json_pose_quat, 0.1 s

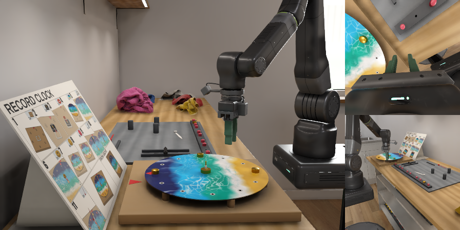R 407 187 81, 0 1 -100, -50 -87 -1, 30. Base. Camera 607 1142 344, -2 -98 -19, -100 3 0
{"arm": {"position": [0.407, 0.187, 0.081], "rotation": [0.005, -0.966, 0.257, 0.001], "gripper": 0.030}, "base": [0.000, 0.000, 0.000]}

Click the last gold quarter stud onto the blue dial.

{"arm": {"position": [0.415, 0.127, 0.081], "rotation": [0.001, -0.966, 0.257, -0.001]}}
